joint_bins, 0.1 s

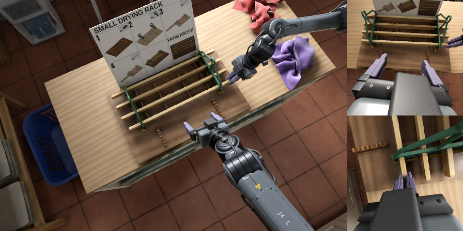R joints 31 6 -50 75 -54 -50 43, 481 84 931, 21 37 -91, 87 -49 0, 11. L joints 76 86 -103 116 -24 -8 73, 484 367 1090, 57 -32 -76, -57 -82 -9, 94. Torso joints 762. Base. Camera 451 585 1880, 15 -23 -96, -83 -56 0

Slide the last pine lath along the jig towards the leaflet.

129 126 128 125 129 128 127 0 128 128 128 128 128 128 128 255 128 128 128 128
